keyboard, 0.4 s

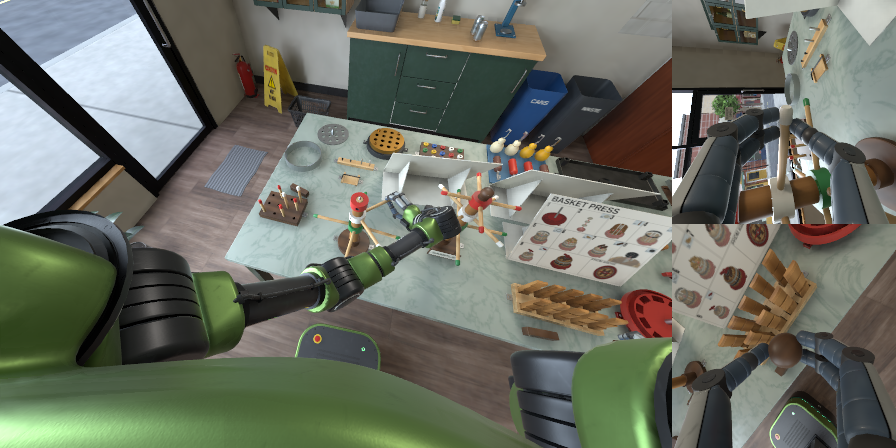R 784 685 15, 29 84 46, 41 33 -85, 28, tips 0 -23 145, 12 22 146, -12 22 146. L 198 666 486, -48 26 84, 9 96 -25, 8, tips 0 14 145, 12 -12 146, -12 -10 146. Base. Camera 898, 0 86 50, 100 0 0

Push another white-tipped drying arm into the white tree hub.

R> x15 L> a8 s5 x8
